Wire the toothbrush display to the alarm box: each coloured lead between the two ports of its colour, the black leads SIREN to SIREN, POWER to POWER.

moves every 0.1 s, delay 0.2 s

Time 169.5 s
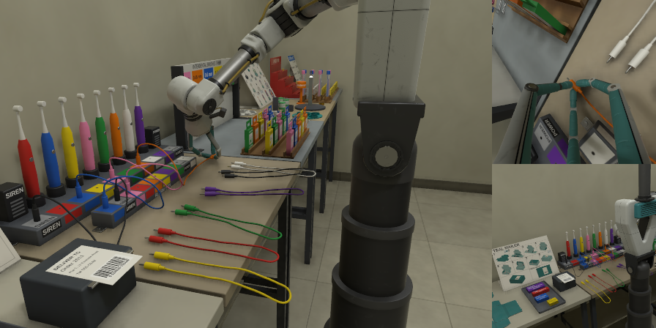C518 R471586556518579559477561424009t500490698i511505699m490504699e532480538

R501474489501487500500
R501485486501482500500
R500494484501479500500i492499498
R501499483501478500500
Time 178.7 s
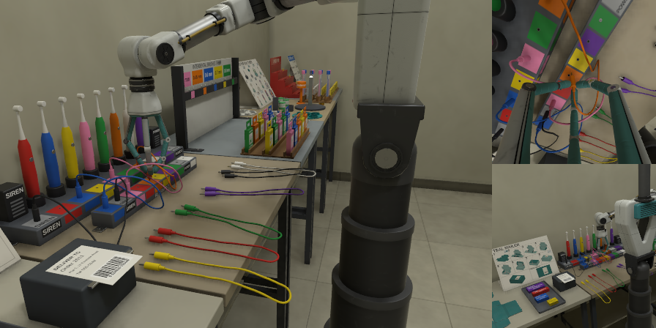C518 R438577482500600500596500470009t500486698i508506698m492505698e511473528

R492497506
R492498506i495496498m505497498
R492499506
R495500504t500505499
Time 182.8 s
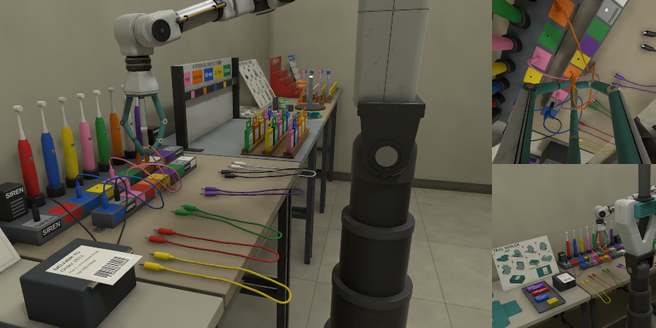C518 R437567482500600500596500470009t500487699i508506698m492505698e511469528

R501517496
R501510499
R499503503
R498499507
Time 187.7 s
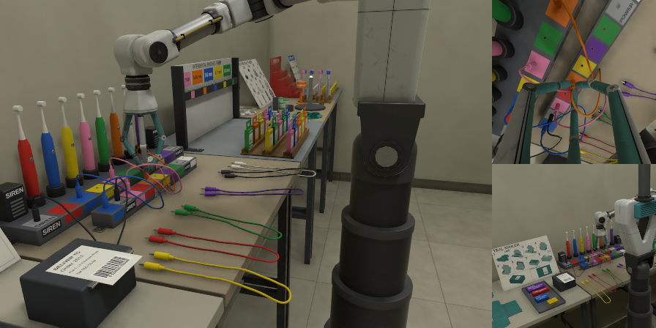C518 R435576485500600500596500470007t500487698i507505698m493505698e510472527

R502504498
R502504498
hold
hold
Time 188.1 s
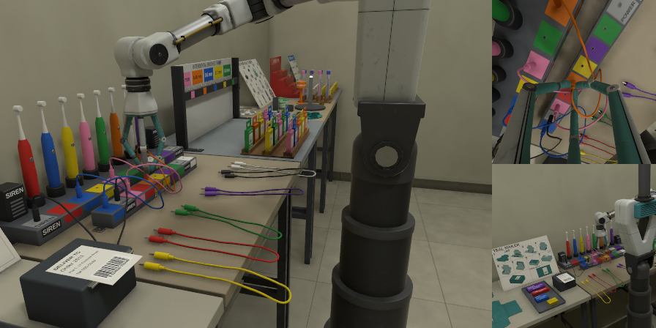C518 R435577485500600500596500470007t500487698i507505698m493505698e510472527

hold
R501501499t500510497i489493495m510493496
R501499499t500504499i496497498m503497499
R500499500t500499501i504501501m495502501
R499499500t500497501i507503501m493503501
R498499500t500497501i507503502m493503502
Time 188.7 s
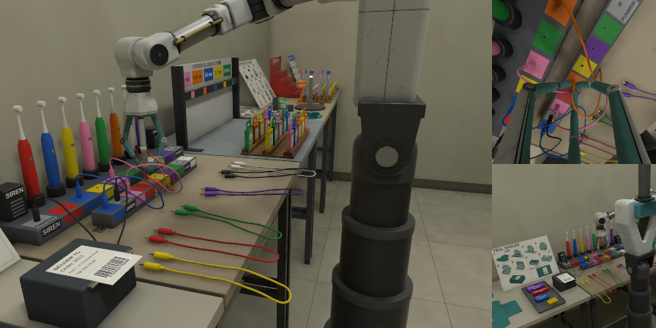C518 R435577485500600500596500470010t500486699i508506698m492505698e510472527

R499498499i504502501m496502501
R500495499t500499500i501500500m499501500
R501493499
R501492499
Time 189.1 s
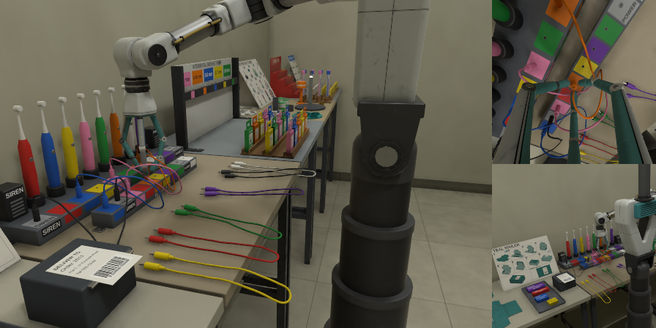C518 R434577485500600500596500470021t500483700i514509700m486508700e509472527

R501493499
hold
hold
hold
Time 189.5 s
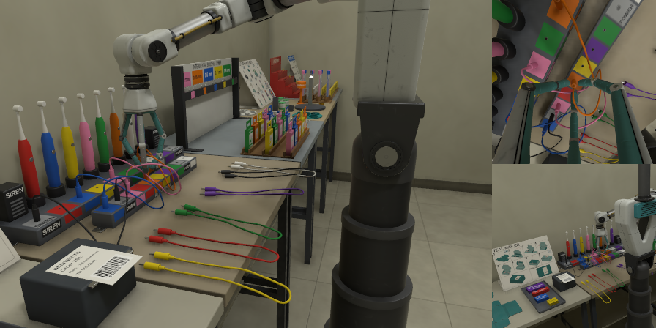C518 R434575485500600500596500470020t500483700i514508699m486508699e510472527

Rt500505500i496498500m504498500
hold
Rt500505500i496498500m504498500
Rt500505500i496498500m504497500
Rt500505500i496497500m504497500
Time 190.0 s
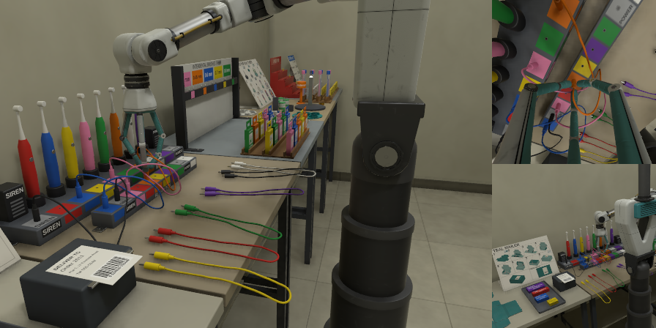C518 R434575485500600500596500470011t500489700i510506699m490506699e510471527

Rt500505500i496497500m504497500
Rt500501500i496497500m500500499
Rt500504498i496498498m504498498
Rt500508497i492495496m510494496
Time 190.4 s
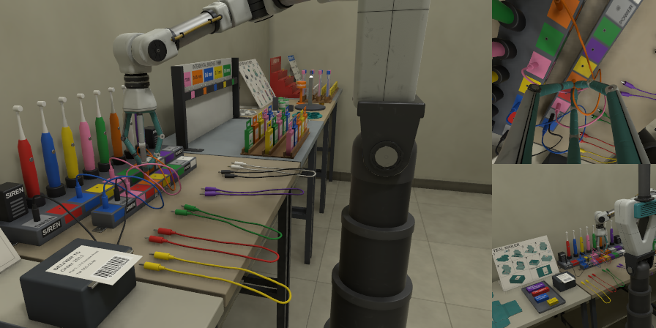C518 R434575485500600500596500470004t500492700i507504700m492505699e510471527

Rt500509497i491495496m511493496
Rt500508497i491495496m510494496
hold
R500500499
R501503499
R501506498
R502511498
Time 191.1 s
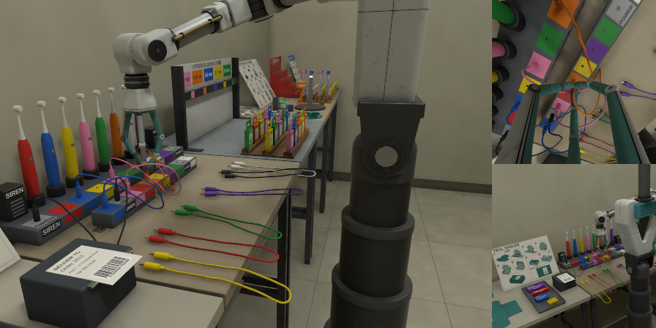C518 R434575485500600500596500470002t500494699i506504699m493505699e510472527

R502514498t500509496i489493495m512493495
R503515499t500510496i488493495m513492495
R503513499t500511496i487493495m514492495
R503513499
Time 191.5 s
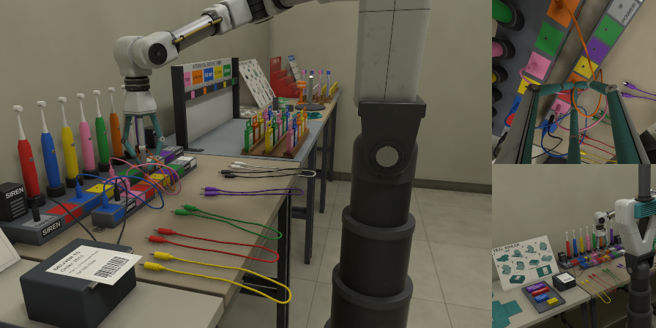C518 R434577485499600500596501470002t500493699i506503698m493504698e509473527

R503514499
hold
R503512499
R503508499
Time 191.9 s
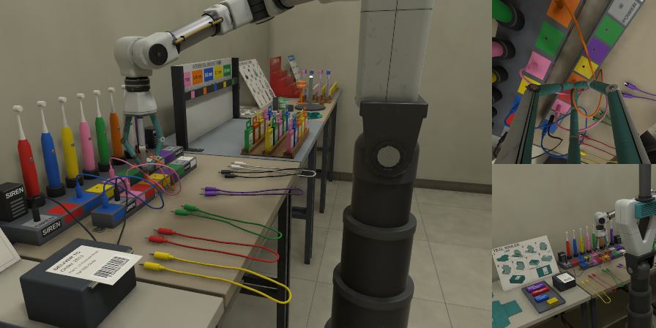C518 R434577485499600500596501470002t500493699i507503698m494504698e509473527

R503506499
R502504499
hold
hold
R503501498m513492495
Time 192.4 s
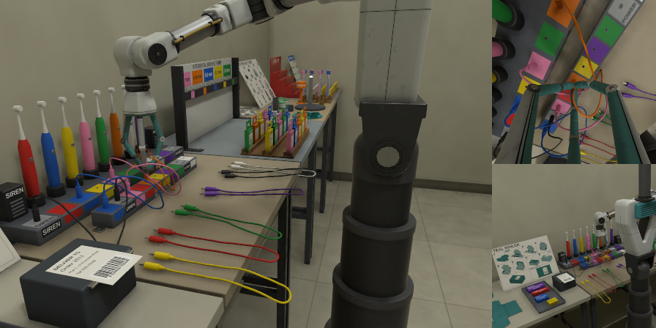C518 R434577485500600500596500470002t500494699i507504698m494504699e510473527

R503499499t500506498i492495497m508495497
R502499499t500497500i501501500m499500500
Rt500491501i508505501m493504501
Rt500490501i509506501m492505501
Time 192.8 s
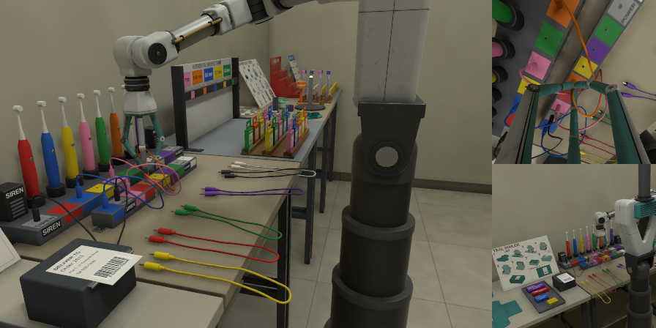C518 R434577485500600500596500470003t500492699i507503699m493504699e510473527

hold
R501498498t500498500i502501500
R501497498
R501491499
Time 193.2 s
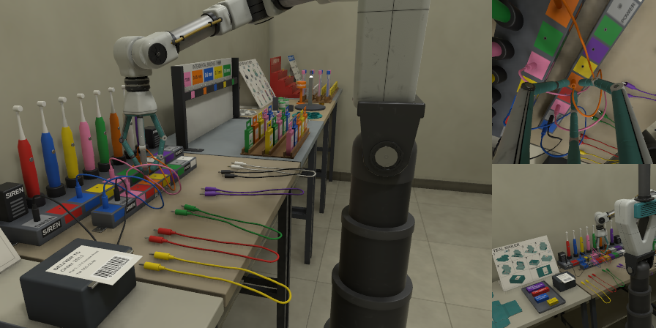C518 R434577485500600500596500470023t500482700i516509699m485509700e510473527

R501483499e503489503
R501467499500500501500
R502453499
R507442502500499502500
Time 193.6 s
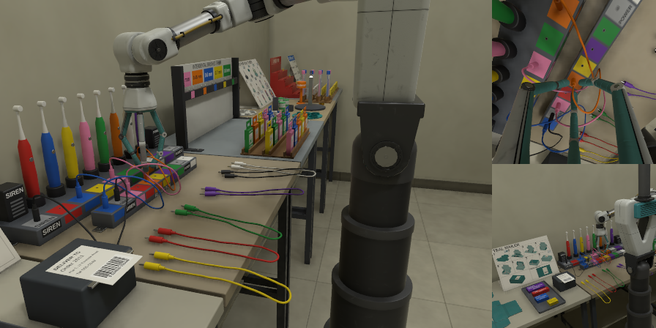C518 R434572485500600500596500471023t500483700i515509699m485509700e511470528

R516441505501498503500
R533454512501496504500e542480525
R549472519501496505500e556489529
R560488525501496505500e569498531
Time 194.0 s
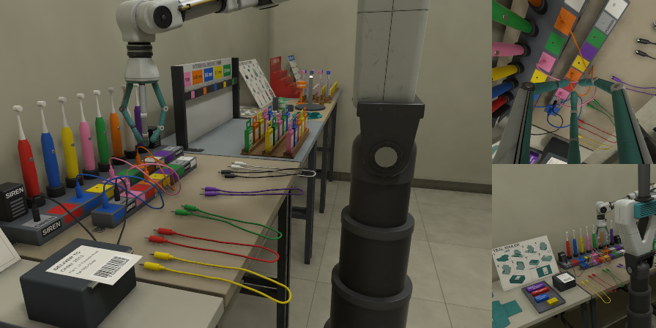C518 R441552488495600501596505473023t500483700i515509699m485509700e519462533

R564498526501496505500e574505529
R565503526501495505500e578509524
R564504525501495505500e582509518
R565505525501495506500
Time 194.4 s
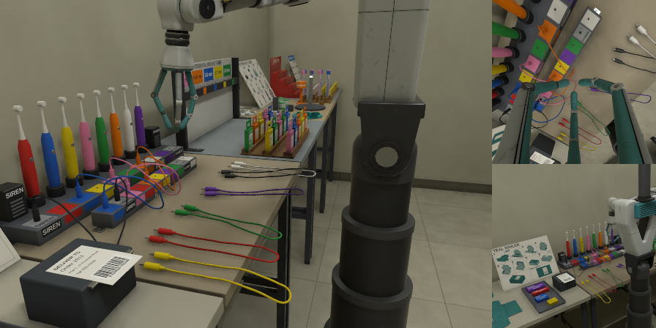C518 R459551497489599502597511478023t500483700i515509699m485509700e544462543

R564508525501495506500
R561518524502495507500
R553527523502495507500
R538527516501496506500
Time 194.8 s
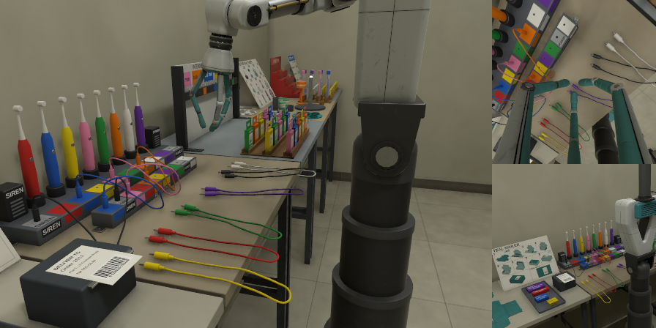C518 R483555507480598502597520485023t500483700i515509699m485509700e574466546

R522520509
R511514503501499502500
R507512501501499502500
R508512501501499502500
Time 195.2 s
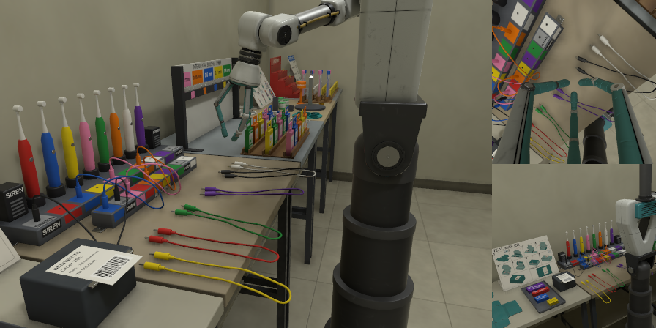C518 R490562511475597502596525487023t500483700i515509699m485509700e589468544

R509511501501499503500
R508511501
R508511501501499502500
R509513501501499503500
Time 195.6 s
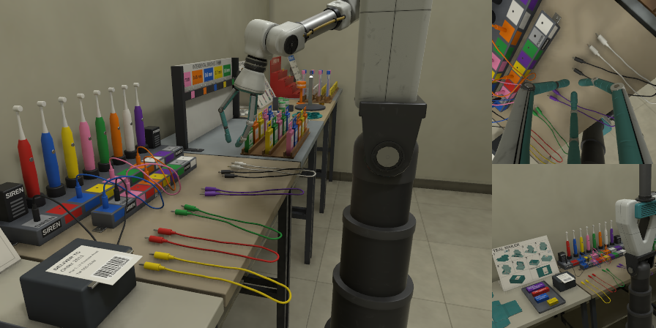C518 R493566512473596503595528489023t500483700i515509699m485509700e593469543

R509514501501499503500
R508511501
R504505500
Re502492499
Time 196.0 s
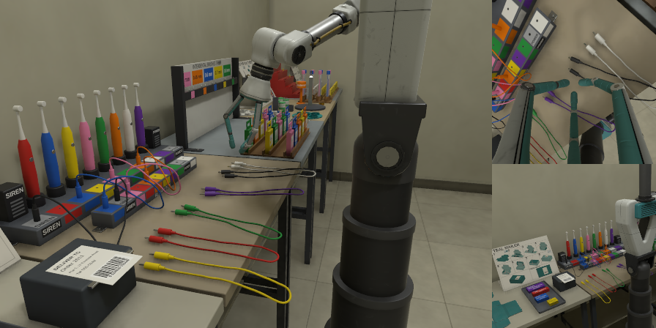C518 R495571512470595503595530490023t500483700i515509699m485509700e596469542

Re501492500
Re501492500
Re501492500
Re501492500
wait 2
R500502499500500502500
R499506500500500504500
R497513501501500509500
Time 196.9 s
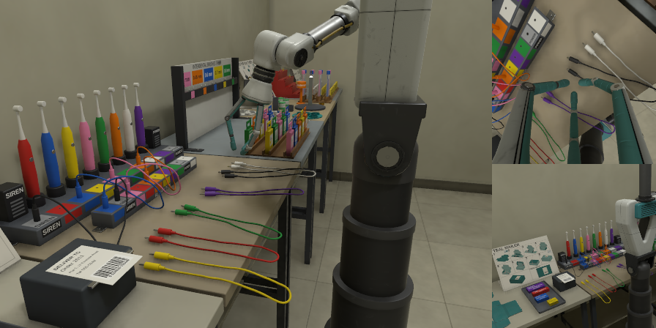C518 R495572513469595503594532490023t500483700i515509699m485509700e596469542

R495519503502499513500
R494526503502499517500
R494530503502499518500e499501501
R496529500501499517500e493503502
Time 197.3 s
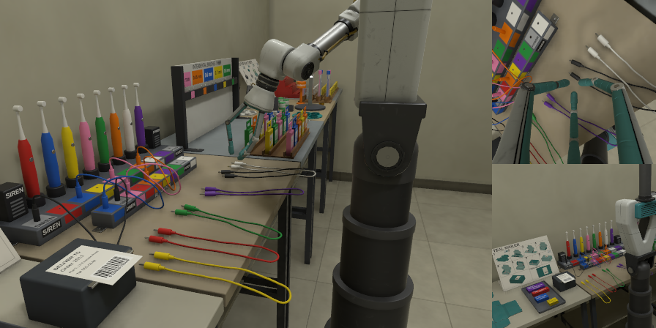C518 R493578514457590505590543491023t500483700i515509699m485509700e598469541

R497526499501498515500e490504503
R497521498500498511500e488506504
R496517498500498507500
R495513499500499504500
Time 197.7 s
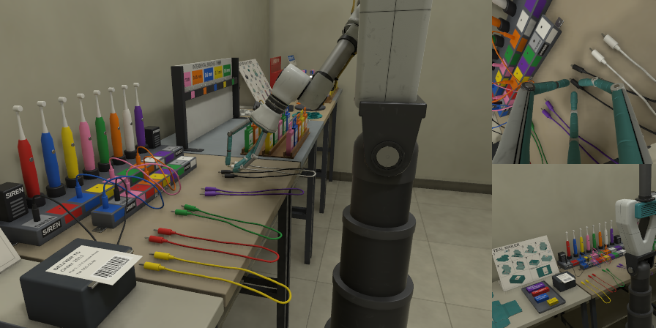C518 R490587515441581506581559493023t500483700i515509699m485509700e594471542

R495509499
R497505499
R498501499
Rm500501500
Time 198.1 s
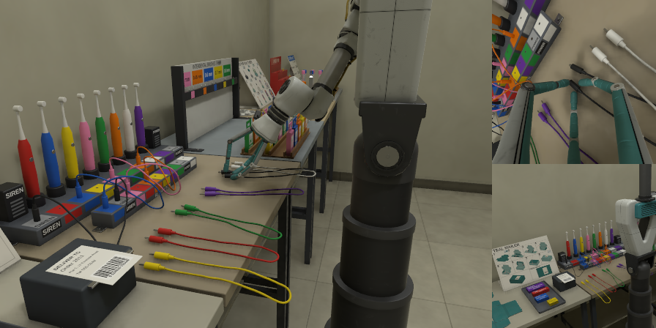C518 R489591515439579505578562493021t500483700i515508699m485508699e590472543

Rt500503500i498500501m502500501
Rt500505500i496499501m504499501
Rt500505500i496499500m504499500
Rt500504499i495499499m505498499
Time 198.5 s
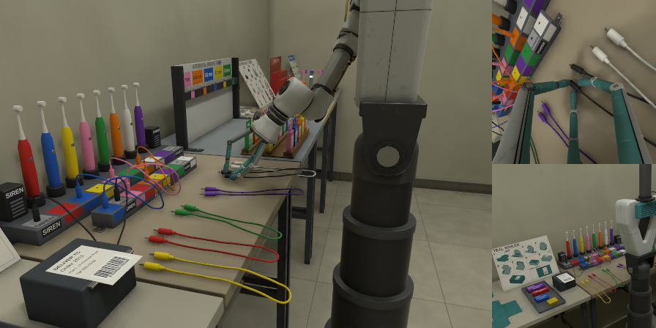C518 R488591515439579505578562493016t500486700i513506699m488506700e590473543

Rt500505498i493497497m508497497
hold
Rt500504499i492497498
hold
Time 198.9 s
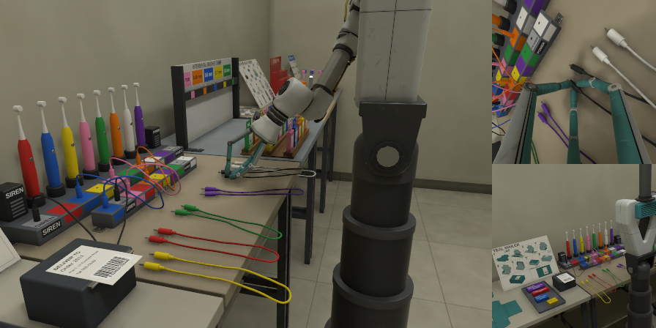C518 R488591515439579505579562493010t500490698i511505699m490505699e590473543

hold
Rm508497497
hold
R500495499
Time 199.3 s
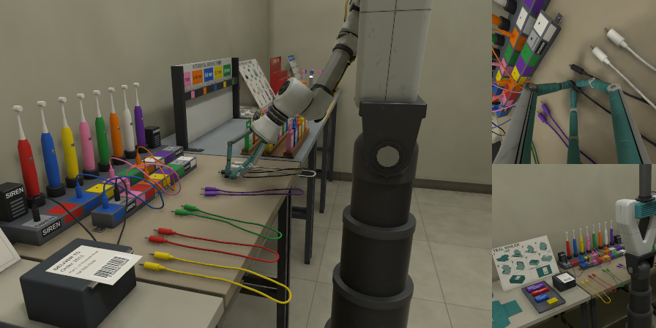C518 R488591515439579505578562493010t500490699i511505699m490505699e590473543

R499489499
R496479500
R492470501t500501500i493499498m507499498
R488461502t500499500m506499499
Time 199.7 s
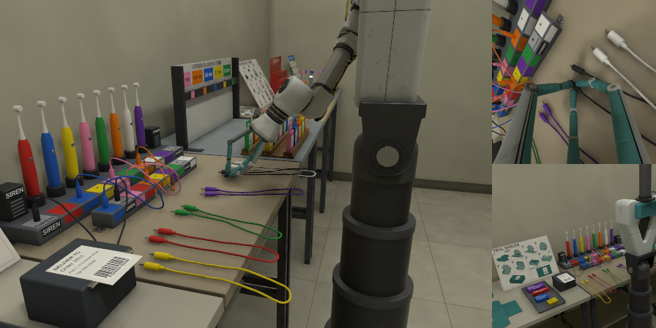C518 R488589515439579505579561493009t500491698i511505699m490504699e592472543

R485455503i494500498m506500499
R481453503500502501500i495500498m505500498
R476457502500504501500t500501500i495499498m505498498
R465470499501508501500t500502500i494497498m507497498
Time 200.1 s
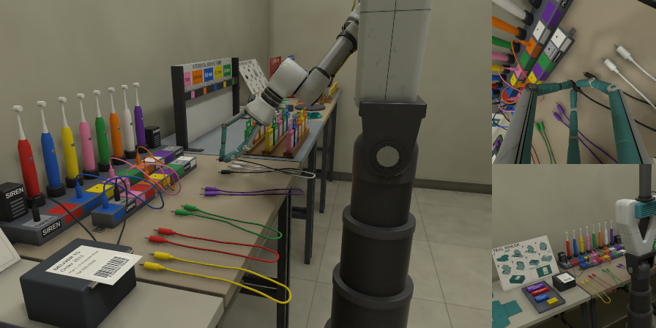C518 R483574516439579505578562493010t500490698i511506699m489505699e597468541

R453484496501513502500t500503499i493497498m507497498
R447500495501515503500
R449512496501514503500t500501499i494499498m506498498e442528508
R460524499501509502500m506499498
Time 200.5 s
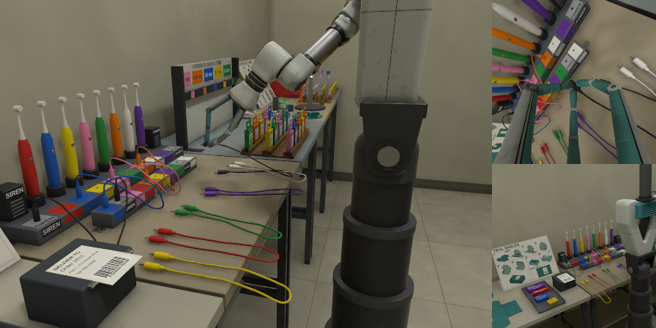C518 R469567517438578513576563483008t500492698i511505699m490505699e586472544

R472530501501505501500
R482527503t500501500i492498497m507498497
R490520502m508498497
R495511501i492498498
